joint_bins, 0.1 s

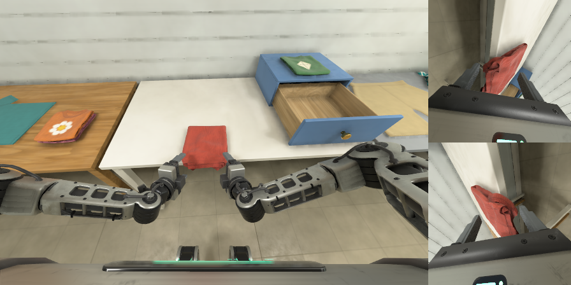R joints 57 29 -118 116 -21 -79 25, 390 -45 818, 83 23 -51, -52 0 -86, 84. L joints 48 48 -110 121 -30 -67 21, 386 121 818, 83 -23 -50, 52 0 85, 84. Torso joints 442. Base. Head 0 52. Camera 116 0 1309, 62 0 -78, 0 -100 0

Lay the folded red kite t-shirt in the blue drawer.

127 127 129 124 127 130 129 204 128 126 129 124 127 129 129 203 128 128 128 128 128 128
